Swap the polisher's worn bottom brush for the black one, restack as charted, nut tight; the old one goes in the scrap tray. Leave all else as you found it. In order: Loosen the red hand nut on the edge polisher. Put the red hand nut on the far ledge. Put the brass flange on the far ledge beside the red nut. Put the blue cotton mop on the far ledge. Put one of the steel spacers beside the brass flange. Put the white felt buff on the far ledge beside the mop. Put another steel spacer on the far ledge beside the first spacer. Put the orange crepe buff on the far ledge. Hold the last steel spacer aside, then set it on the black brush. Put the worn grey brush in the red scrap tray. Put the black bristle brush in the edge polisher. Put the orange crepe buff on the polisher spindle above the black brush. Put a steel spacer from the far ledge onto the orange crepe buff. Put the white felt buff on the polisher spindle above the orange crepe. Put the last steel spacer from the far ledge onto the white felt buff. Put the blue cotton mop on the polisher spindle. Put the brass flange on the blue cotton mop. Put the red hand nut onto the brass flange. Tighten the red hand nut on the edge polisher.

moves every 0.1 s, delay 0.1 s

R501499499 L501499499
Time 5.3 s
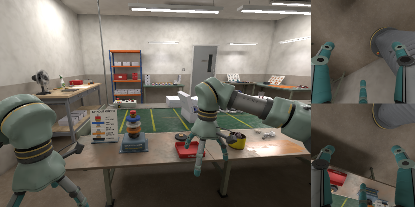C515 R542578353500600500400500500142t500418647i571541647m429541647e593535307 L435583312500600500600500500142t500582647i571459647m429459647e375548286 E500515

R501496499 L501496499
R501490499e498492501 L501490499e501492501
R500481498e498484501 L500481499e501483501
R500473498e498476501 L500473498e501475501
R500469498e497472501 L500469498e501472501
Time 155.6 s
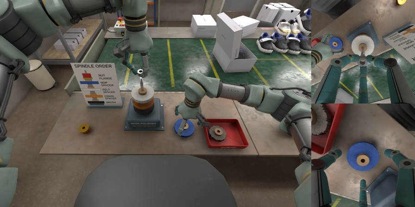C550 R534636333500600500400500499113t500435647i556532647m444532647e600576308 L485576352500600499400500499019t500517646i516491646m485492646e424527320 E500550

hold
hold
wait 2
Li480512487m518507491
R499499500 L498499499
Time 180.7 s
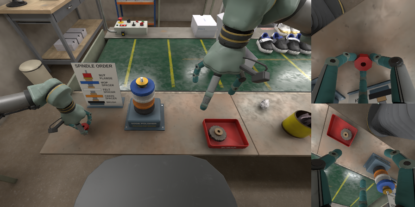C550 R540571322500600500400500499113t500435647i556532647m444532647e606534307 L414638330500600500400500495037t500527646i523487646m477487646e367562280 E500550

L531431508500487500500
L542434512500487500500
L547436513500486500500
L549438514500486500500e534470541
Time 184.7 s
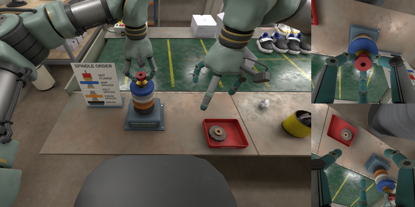C550 R540571321500600500400500499113t500435647i556532647m444532647e605534307 L485581351500600500424500435037t500526646i522486646m477487646e422534321 E500550

Lt500470483i464521474m536521474
L499501498500503500500m536521474
L499500499500509500500
L499500499500519500500i465522474
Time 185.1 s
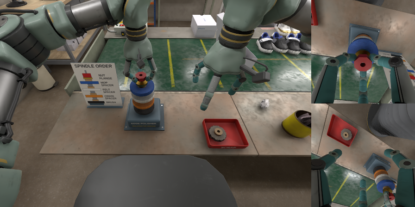C550 R540571321500600500400500499113t500435647i556532647m444532647e605534307 L485581351500600500423500436036t500525645i522486645m477487645e422535321 E500550

L500500499500537500500
L500500499500555500500
L500500499500567500500
L500500499500572500500
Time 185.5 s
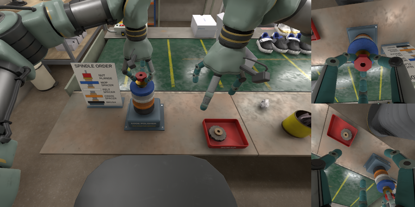C550 R540571321500600500400500499113t500435647i556532647m444532647e605534307 L485581351500600501405500469036t500525645i522486645m477487645e422533321 E500550

L500500498500572500500
L500500498500573500500
L500500498500572500500
L500500498500573500500
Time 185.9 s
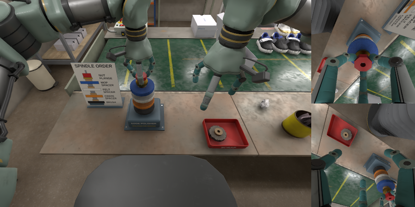C550 R540571321500600500400500499113t500435647i556532647m444532647e605534307 L485581351500600501415500552036t500525645i522486645m477487645e422528320 E500550

L500500498500573500500
L500500498500573500500
L500500498500572500500
L500500498500572500500
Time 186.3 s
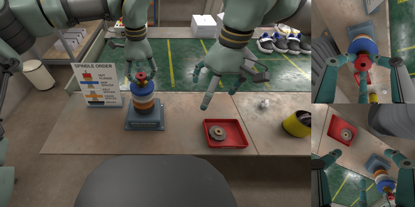C550 R540571321500600500400500499113t500435647i556532647m444532647e605534307 L485581351501600500486500599036t500525645i522486645m477487645e422524318 E500550

L500500498500572500500
L500500497500573500500
L499500497500573500500
L499500497500572500500
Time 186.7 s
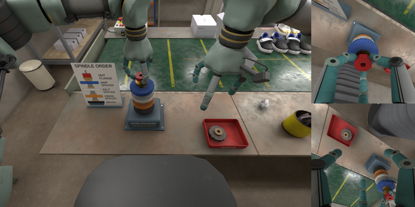C550 R540571321500600500400500499113t500435647i556532647m444532647e605534307 L485581351501600499567500574036t500525645i522486645m477487645e423521318 E500550

L499500498501572500500
L499500498501572500500
L499500498501573500500i465522474m536520474
L499500498500572500500
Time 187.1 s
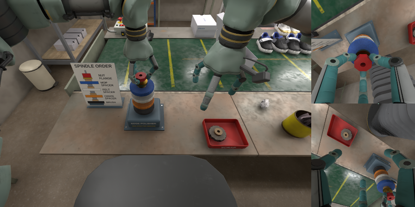C550 R540571321500600500400500499113t500435647i556532647m444532647e605534307 L485582351500600500600500496036t500525645i522486645m477487645e423519317 E500550

L499500498500572500500
L499500498500572500500
L499500498500572500500
L499500498500572500500
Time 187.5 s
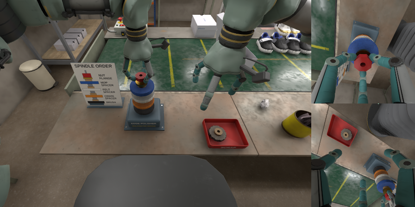C550 R540571321500600500400500499113t500435647i556532647m444532647e605534307 L485582351500600500561500421036t500525645i522487645m478486645e424517316 E500550

L499500498500572500500
L499500498500568500500
L499500499500548500500
L499500499500525500500
